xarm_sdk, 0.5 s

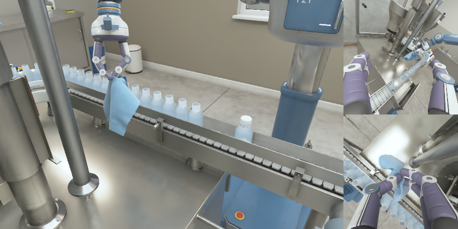R 671 -380 601, 32 22 -92, 72 -69 9, 0, tips 0 -4 143, 12 6 145, -12 7 146. L 563 80 785, 57 -77 -29, -65 -64 41, 126, tips 0 75 145, 12 -74 147, -12 -74 147. Camera 1087 101 849, -70 -49 -52, -56 83 -2
right.set_servo_cartesian([670.7, -380.0, 601.2, 174.7, -22.1, 48.4])
right.set_gripper_position(0)
right.move_thumb(0.0, -4.3, 142.8)
right.move_index(11.5, 6.4, 145.3)
right.move_middle(-11.5, 6.7, 145.7)
left.set_servo_cartesian([563.2, 80.4, 785.0, 125.5, -59.7, 5.1])
left.set_gripper_position(850)
left.move_thumb(0.0, 75.1, 145.5)
left.move_index(11.5, -74.1, 146.5)
left.move_middle(-11.5, -74.1, 146.5)

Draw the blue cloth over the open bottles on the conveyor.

right.set_servo_cartesian([636.4, -441.2, 617.6, 175.4, -24.9, 69.4])
right.move_thumb(0.0, 16.7, 129.8)
right.move_index(11.5, -11.6, 136.3)
right.move_middle(-11.5, -12.3, 135.7)
left.set_servo_cartesian([563.4, 80.6, 784.9, 125.5, -59.7, 5.1])
